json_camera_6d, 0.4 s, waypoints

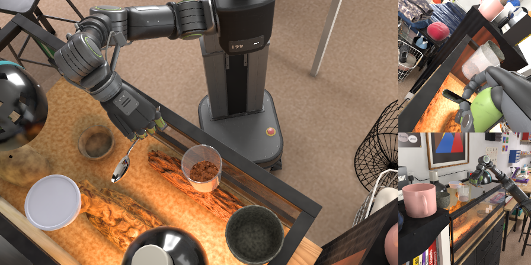R -103 -15 882, 12 39 91, 75 56 -35, 0, tips 18 37 97, 23 57 95, 6 50 62, -12 47 56, -26 45 52. Camera 2149, -9 -39 -92
{"arm": {"position": [-0.103, -0.015, 0.882], "rotation": [0.650, -0.727, 0.224, 0.750, 0.564, -0.345], "gripper": 0.000, "thumb": [0.018, 0.037, 0.097], "index": [0.023, 0.057, 0.095], "middle": [0.006, 0.050, 0.062], "ring": [-0.012, 0.047, 0.056], "little": [-0.026, 0.045, 0.052]}}

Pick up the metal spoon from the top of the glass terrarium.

{"arm": {"position": [-0.076, -0.006, 0.813], "rotation": [0.804, -0.584, -0.110, 0.475, 0.742, -0.473], "gripper": 0.000, "thumb": [0.019, 0.043, 0.094], "index": [0.023, 0.051, 0.092], "middle": [0.006, 0.050, 0.063], "ring": [-0.012, 0.047, 0.057], "little": [-0.026, 0.045, 0.052]}}
